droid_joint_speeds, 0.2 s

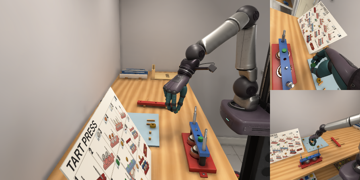R joints -8 9 28 106 3 29 -12, 443 291 153, 0 0 -100, 73 69 0, 11, tips 15 33 124, 24 59 125, 6 59 125, -10 41 57, -22 41 51. Torso joints 565. Base. Camera 540 1051 488, 8 -94 -32, -100 -9 0

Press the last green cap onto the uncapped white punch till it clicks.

[-0.34, -0.28, 0.06, 0.33, -0.35, -0.10, 0.74, 1.00, 0.000, 0.000, 0.000, 0.000, 0.000, 0.000, 0.000, 0.000, 0.000, 0.002, 0.005, -0.005, -0.003, 0.006, 0.000, 0.000, 0.000, 0.000, 0.00]
